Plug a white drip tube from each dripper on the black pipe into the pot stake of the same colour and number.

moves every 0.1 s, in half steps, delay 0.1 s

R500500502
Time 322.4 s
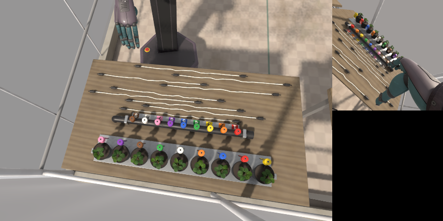C571 R456654381500600500507500400096t515488623i521606624m504606625r487607622l472604602e452561487

B502503498
B508511493
B516523486
B524534479
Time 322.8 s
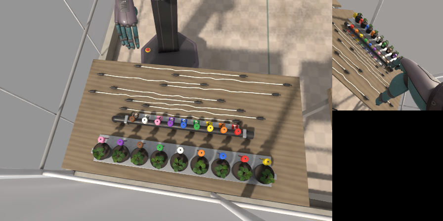C571 R457654380500600500505500400096t515488623i521606624m504606625r487607622l472604602e456561485

B530543474
B535548470
B538552467
B539552466
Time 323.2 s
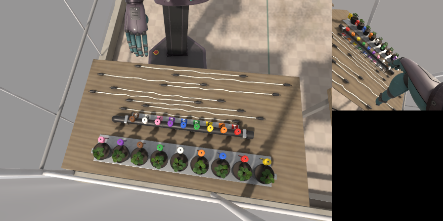C571 R468654369500600500496500400096t515488623i521606624m504606625r487607622l472604602e475561473

B537551467
B533546471
B528539475
B522530481
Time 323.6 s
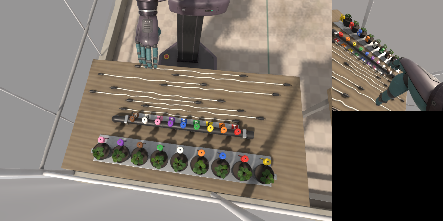C571 R477654356500600500488500401096t515488623i521606624m504606625r487607622l472604602e493561460

B515520487
B506509494
R497498505
hold
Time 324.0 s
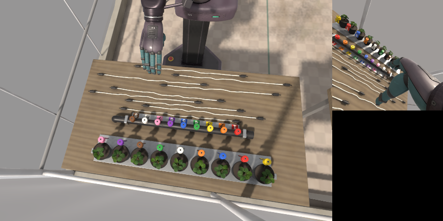C571 R479654353500600500485500401096t515488623i521606624m504606625r487607622l472604602e498561457

hold
hold
hold
hold
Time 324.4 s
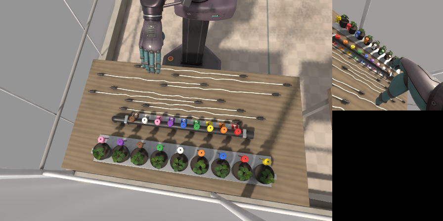C571 R479654353500600500485500401096t515488623i521606624m504606625r487607622l472604602e497561457

hold
R500496502
R500484502e500484500
R500466502e500466500
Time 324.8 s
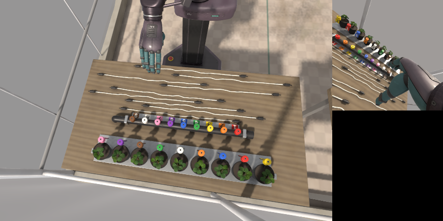C571 R479653353500600500485500401096t515488623i521606624m504606625r487607622l472604602e498560457

R500448502e500450500
R500438502e503446503
R500436502e505446503
R500440500e502448502
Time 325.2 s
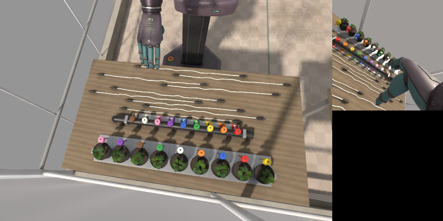C571 R479643353500600500485500401096t515488623i521606624m504606625r487607622l472604602e498551457

R500448500e500448498
R500464502e493452495
Re495470495
hold
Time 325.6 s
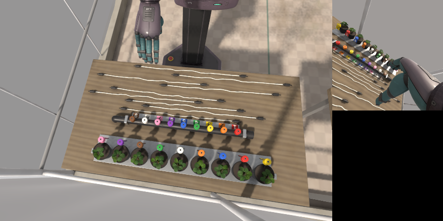C571 R479636353500600500485500401096t515488623i521606624m504606625r487607622l472604602e498543457

hold
hold
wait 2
E506507
E514516
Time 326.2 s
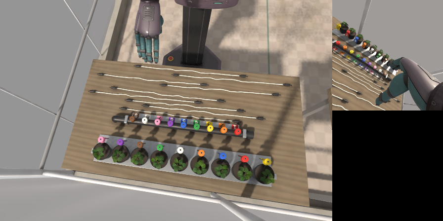C571 R479636353500600500485500401096t515488623i521606624m504606625r487607622l472604602e498543457

E518521
hold
hold
hold
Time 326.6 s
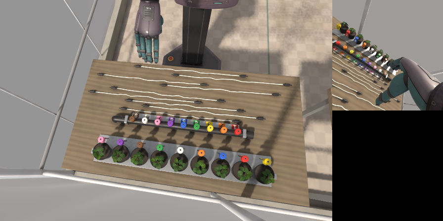C571 R479636353500600500485500401096t515488623i521606624m504606625r487607622l472604602e498543457

hold
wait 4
Ri498500500m500487500r500495501
Ri496500500m500461491r500472499l501485506
Ri495500500m501444468r501440477l505454502
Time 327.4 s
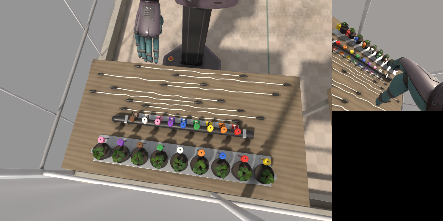C571 R479636353500600500485500401094t515488623i519606624m504590624r487597623l472601604e498543457

Rm502454454r502442452l507437477
Ri498500500m502477460r505467448l506453454
Rm501494479r502492471l504482458
hold
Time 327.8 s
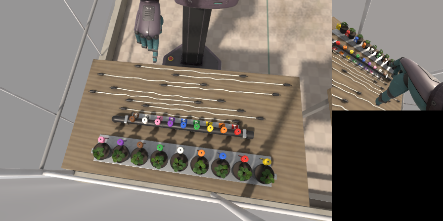C571 R479636353500600500485500401071t515488623i516605624m506544576r490540570l478538567e498543457

Rr500500498l501500496
R500498500r500500496l501500497
R500498498
R501498496498500498500r500500498l500500499
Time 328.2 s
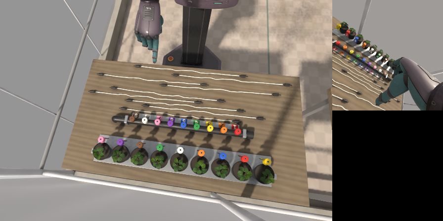C571 R479636353500600500485500401072t515488623i515605624m506543575r490540567l479539560e498543457

R504500489495500497500l500501500
R509500482493500495500
R513502476491502493500
R516502469491502491500
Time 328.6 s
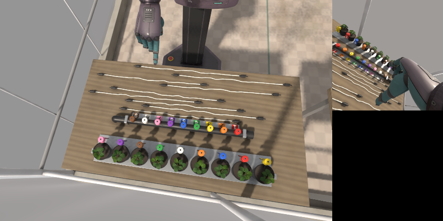C571 R480636350503600497485497401072t515488623i515605624m506543575r490540566l479539560e495544456

R519504465488502490500
R522506458488502488500
R525510454488502486500
R529514449487502484500
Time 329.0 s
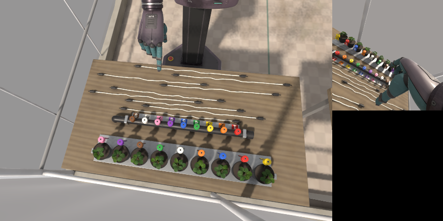C571 R485638342511599489483491402072t515488623i515606624m506543575r490540566l479539560e490545452

R534520446487502482500
R538526444487504482500
R544532443489504479500
R548538440489504481500
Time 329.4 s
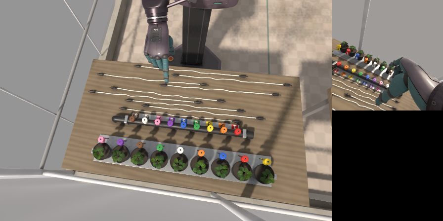C571 R492643331522596482480487403072t515488623i515606624m506543575r490540566l479539560e484549443

R554544441491504481500
R560552442493504481500
R565560446495504483500
R569566449498504484500
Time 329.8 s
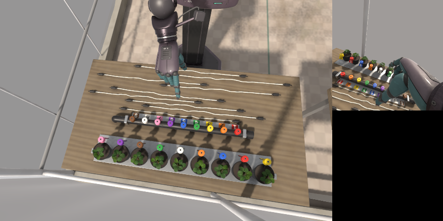C571 R503652321532592478476486404072t515488623i515606624m506543575r490540566l479539560e480553429

R572572453498504486500
R577578458498502488500
R580582466498502490500
R579584472501502494500e544534400
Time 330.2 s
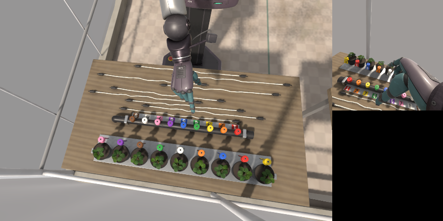C571 R514664314538590478474487404072t515488623i515606624m506543575r490540566l479539560e482559412

R580584478501500496500e558532402
R578582484e567534407
R577580488e572536414
R574576493498498502500e577536422
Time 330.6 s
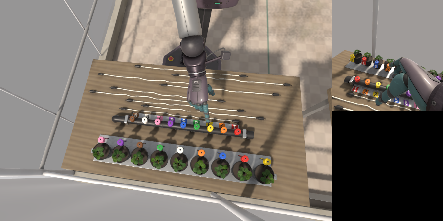C571 R530680310540589479474488404072t515488623i515606624m506543575r490540566l479539560e492565395

R570572497499496504500e580536429
R565568502497494505500e581536437
R559562505497494507500e583534447
R555556506495494507500e582532455
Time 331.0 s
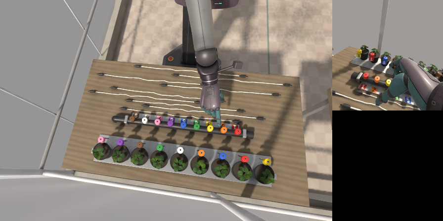C571 R540691310538590479478487403072t515488623i515606624m506543575r490540566l479539560e506571384

R550546507495494507500e577530462
R546542507495494505500e572528469
R539534506495494505500e565524476
R533528507495494505500e558522483
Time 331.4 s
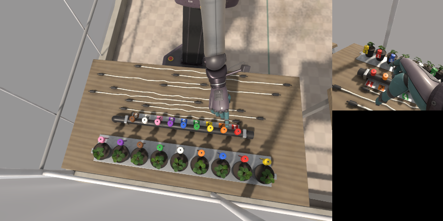C571 R549700311536591477482483403072t515488623i515606624m506543575r490540566l479539560e519576378

R527522506497494505500e549518489
R521516507497496505500e539514492
R515510506e529512494
R509506505498498502500e519508495
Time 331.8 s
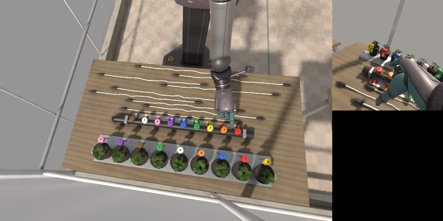C571 R553703311534591476485481403072t515488623i515606624m506543575r490540566l479539560e526579377

Re512506496
hold
hold
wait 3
R499496504
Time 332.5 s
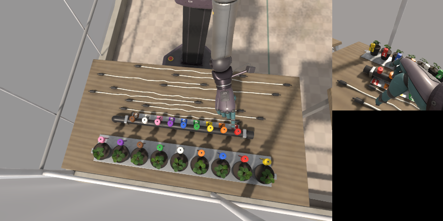C571 R553703311534591477486480403072t515488623i515606624m506543575r490540566l479539560e527579377

R497496505
hold
hold
hold
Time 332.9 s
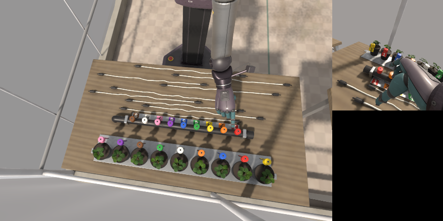C571 R553703312534591477486480403072t515488623i515606624m506543575r490540566l479539560e527579377

R499516504t500503501i500497501
R499538504t500512501i500489501
R499562506i500489501
R499572504498500498500t500512500i500487497
R497566507t500509496i500487489
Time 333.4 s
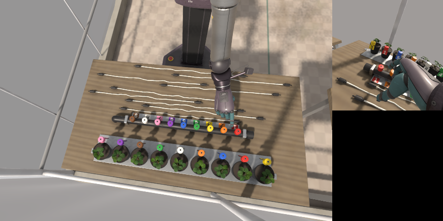C571 R553710312534591477486481403055t515499624i516594625m506543575r490540566l479539560e528586372

R497552507t500511489i500486483
R499530506t501512483i501489486
R499514504t501509486i501490493
Rt501512492i501490499
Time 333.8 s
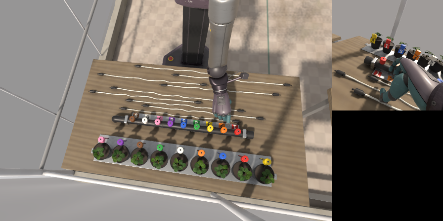C571 R553719313535591476485480403031t516514611i516576608m506543575r490540566l479539560e528593369

Rt500510497i501489500
Rt501512499i501495500
Rt500505500i500497499
Rt501508497i502489494m500500498r500501498l500500498
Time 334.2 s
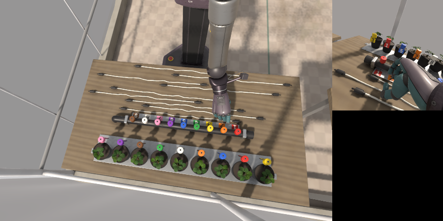C571 R553719313535591476485480403012t517527606i517566608m506543575r490540566l479539560e528593369

Rt500499500i500498500m500501500r500501500l500499500
Rt501500500m500500501
Rt500504499i500497500m500501500r499500500l501500500
Rt500501501i500502501m500500501r500499500l500501500
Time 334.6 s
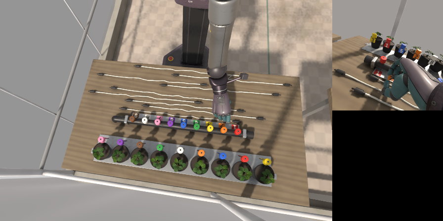C571 R553719313535591476486480403008t518530606i518562607m506544574r490541566l479539560e528593369

R502500500m500499500
R514508496498500500500m500500501
R529518494494500501500t500499500
R543526489492500501500l500499500
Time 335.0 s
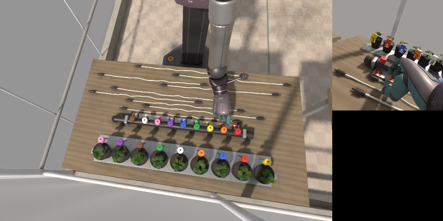C571 R554720312535591475486479403009t517530607i518564608m506543575r490540566l479540560e529595369

R549530487490498502500
R539530488492498501500
R523528492494500501500
R509524493
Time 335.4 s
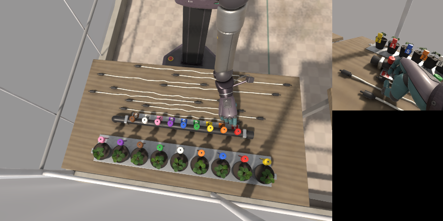C571 R562726309534590471487474404009t517530606i518565608m506544575r490540566l478539560e535602367

R501522496
R500514498504500499500
R498506502510500498500
R499500504516500498500
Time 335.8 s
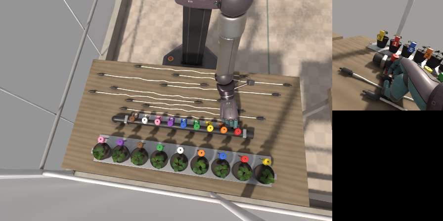C571 R562729309534590472486475404009t518530606i518565608m506544575r490540566l478539560e535604366

R501500506518500497500
R501502506514500498500t500498501
R499504504
R498506502504500499500
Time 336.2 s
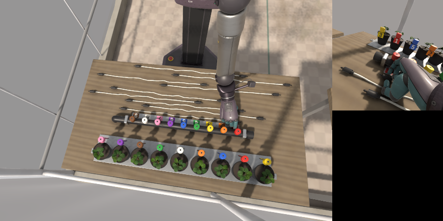C571 R563729310535592480486484402009t518530606i518564608m506544575r490540566l478539560e534603367

R498508500
Rt499498501
hold
R500506502
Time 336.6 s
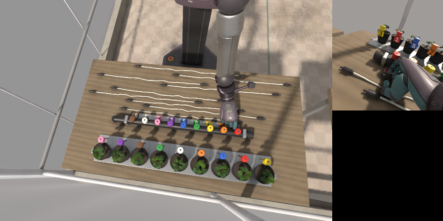C571 R563730309535592481486485402010t518529606i518564608m506544575r490540566l478539560e533603367

hold
Ri499500500
hold
Ri499501500
Rt498499501
R499504504498498500500
R499502504t499504501i500496500
hold
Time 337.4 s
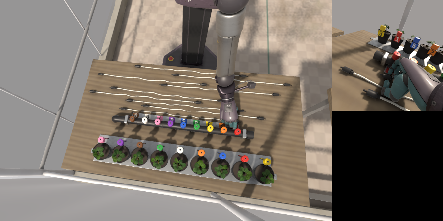C571 R563730309535592482487486402009t518530606i518564608m506544575r490540566l478539560e533603366

R498502502t500504500i501495500
Ri501495500
Rt499503500i500495500
Rt499503500i500495500
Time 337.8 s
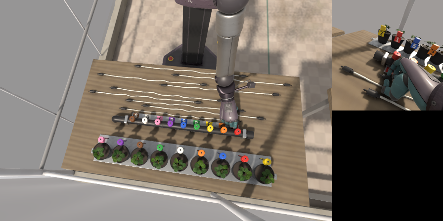C571 R563730310535592481487485402003t518533607i518557608m506544575r490540566l478539560e533603366

Rt500504498i501495498m500500499
Rt501517490i503484489m500500497r500501498l501501498
Rt503527481i506475479r500500497
Rt504530478i507473476m500500497r500500497l501501497
